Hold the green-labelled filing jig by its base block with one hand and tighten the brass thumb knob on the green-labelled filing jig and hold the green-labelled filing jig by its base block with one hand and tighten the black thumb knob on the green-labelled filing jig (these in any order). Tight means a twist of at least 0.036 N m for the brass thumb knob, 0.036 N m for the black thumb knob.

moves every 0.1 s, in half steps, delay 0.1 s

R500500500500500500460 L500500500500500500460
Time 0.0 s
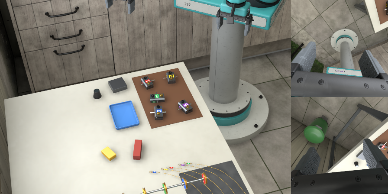C542 R458769684500600500589500454094 L566758625500600500412500547094

R501502494500502497460 L496502498500502500460
R502504489503506490460 L486506495500506500460
R505508476506514481467 L472512489500512500460
R509512461509522471500 L455520483500518500500
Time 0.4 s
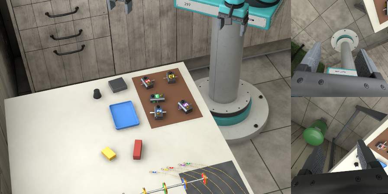C542 R459769681508600502586495449061 L563760623500600500414500551065

R515520439514532458500 L435532476500526500500
R519522424518540447500 L419538470500534500500
R520526413521546437500 L405544465500538500500
R522524405522550432500 L400544465500540500500
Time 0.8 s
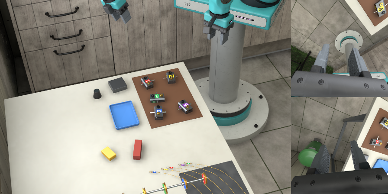C542 R463774665545589506561475425046 L546767617501600500429500570043

R521524400521552430500 L397548461498542501500
R519522401519550431500 L398546463498542501500
R517524398521552430500 L396548463500542500500
R515520399521552430500 L398546463501542502500
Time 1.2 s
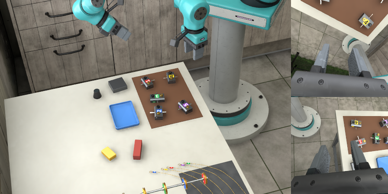C542 R467778644583555493513469406046 L524778609501600500454500589043

R513520399521552430500 L404550464500540503500
R509520401520550433500 L408554466498540501500
R508516412518544440500 L428558473498536501500
R503514430514536452500 L457560485498528501500
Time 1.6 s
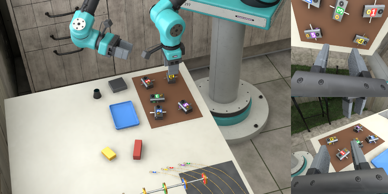C542 R469782623593515467468487406046 L505790602501600501482500598043

R502510449510528466500 L481550491498520501500
R501508467508518477500 L492536496500512500500
R500504483503510488500 L499518498500506500500
hold
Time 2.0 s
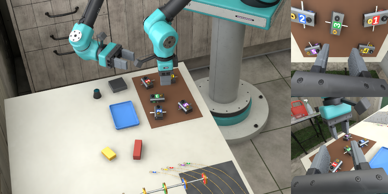C542 R469784615589500454454500411046 L502798601500600500493500600043

hold
R500500500 L499504498
L497524492
L494544485500502500500
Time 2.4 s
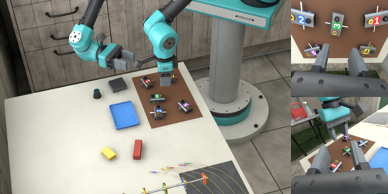C542 R469784615589500454454500411046 L502800600500600500493500600043

L493556480
L494554482498502501500
L496552488
L498542497
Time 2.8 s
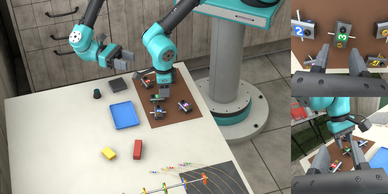C542 R469784615589500454454500411046 L501811597500600500494500600043

L500534500
L500526500
L500518500
L500510500
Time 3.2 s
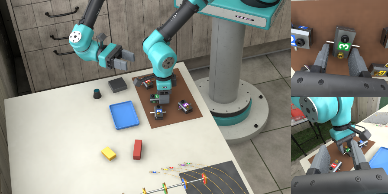C542 R469784615589500454454500411046 L500817597500600500494500600043

hold
L500502500
L500500500500500500472
hold
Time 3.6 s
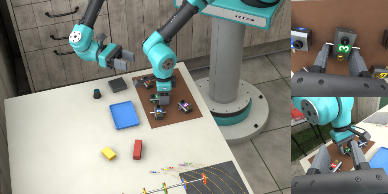C542 R469784615589500454454500411046 L501818597500600500494500600039

hold
hold
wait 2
L500492500
L500480500
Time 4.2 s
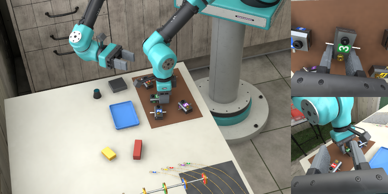C542 R469784615589500454454500411046 L501818597500600500494500600030

L500460500
R502500499 L500444500
R506504495 L499436498500508500500
R512512489 L499438496500520500500
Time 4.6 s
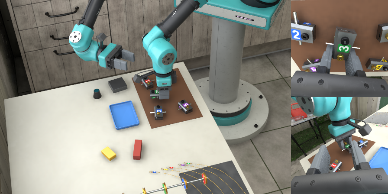C542 R470784614589500454454500411046 L501808597500600500495500600030

R522524476 L500440493500534500500
R532532466 L500438490501544502500
R540534463 L497448490500550500500
R544530462 L497458490500548500500
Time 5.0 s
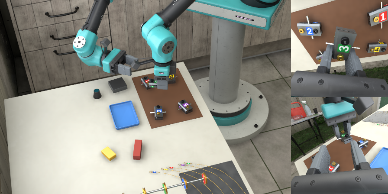C542 R475789609589500454454500411046 L501796595500600500522500598030

R548524464 L497472492500538500500
R548516467 L499482496500524500500
R539510476 L499492498500512500500
R522502486
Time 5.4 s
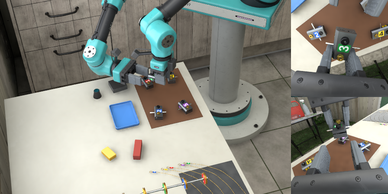C542 R485794601589500454454500411046 L500790594500600500546500589030

R510500493 L498500501
hold
hold
hold
